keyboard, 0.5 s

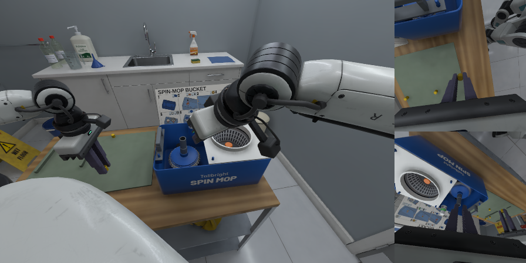R 7 275 300, -31 82 49, -85 0 -53, 12. L -314 402 290, 0 100 0, 8 0 -100, 17. Base. Head 34 40. Camera 567, 0 65 76, 100 0 0

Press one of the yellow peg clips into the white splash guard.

L> d99 r63 w9 x9
